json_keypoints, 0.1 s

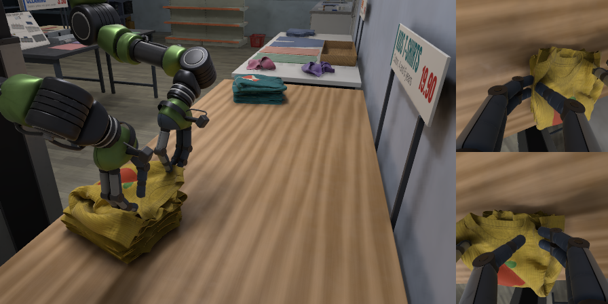R 518 -40 125, 8 15 -99, 12 -98 -14, 20, tips 0 -19 145, 12 18 147, -12 18 147. L 494 106 122, 5 -24 -97, -6 -97 24, 0, tips 0 13 146, 12 -5 148, -12 -5 147. Base. Camera 965 -415 504, -47 76 -45, 85 53 0
{"right": {"points": [509.2, -58.5, 243.6, 516.0, -20.8, 128.1, 520.9, -59.9, 122.5], "thumb": [0.0, -19.1, 145.2], "index": [11.5, 17.8, 146.7], "middle": [-11.5, 17.7, 146.6]}, "left": {"points": [488.1, 134.4, 238.4, 493.4, 95.7, 124.5, 494.6, 115.6, 119.6], "thumb": [0.0, 12.7, 146.0], "index": [11.5, -4.5, 147.6], "middle": [-11.5, -5.2, 146.8]}, "base": [0.0, 0.0, 0.000]}

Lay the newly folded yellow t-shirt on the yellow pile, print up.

{"right": {"points": [493.4, -52.3, 242.9, 501.1, -15.9, 127.1, 507.3, -55.5, 122.1], "index": [11.5, 18.3, 146.8], "middle": [-11.5, 18.3, 146.6]}, "left": {"points": [488.1, 134.5, 238.5, 493.4, 96.0, 124.5, 494.6, 115.4, 119.8], "thumb": [0.0, -23.3, 123.0], "index": [11.5, 24.4, 129.8], "middle": [-11.5, 21.5, 131.0]}, "base": [0.0, -0.1, 0.000]}
